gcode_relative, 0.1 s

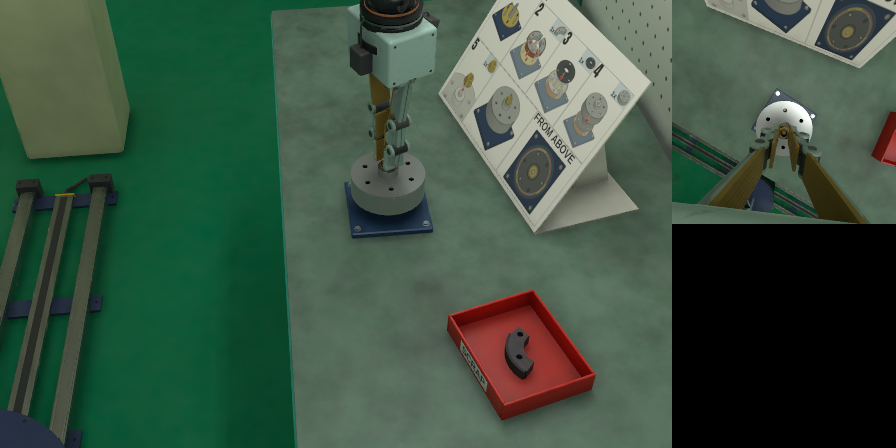R 880 165 127, 0 0 -100, 42 -91 0, 18. Camera 724 -929 999, 4 73 -68, 100 -9 -3

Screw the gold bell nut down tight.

G91 G1 X0.0 Y0.0 Z0.0 A0.0 B0.0 C-0.1 S31.3
